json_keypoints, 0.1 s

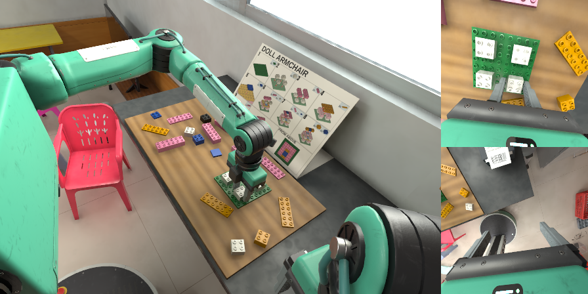R 444 -335 267, 0 0 -100, 0 -100 0, 110. L 568 33 36, 1 0 -100, 18 -98 0, 40. Base. Camera 288 -346 642, 34 64 -69, 92 -39 8
{"right": {"points": [444.3, -334.7, 387.0, 443.9, -269.6, 267.0, 444.0, -399.6, 266.9]}, "left": {"points": [567.2, 32.2, 156.4, 573.7, 3.3, 36.4, 563.2, 62.0, 36.5]}, "base": [0.0, 0.0, 0.000]}

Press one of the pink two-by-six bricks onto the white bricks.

{"right": {"points": [442.5, -334.6, 387.7, 442.4, -269.6, 267.7, 442.4, -399.6, 267.7]}, "left": {"points": [565.8, 31.4, 158.1, 572.8, -0.5, 38.1, 561.3, 64.1, 38.2]}}
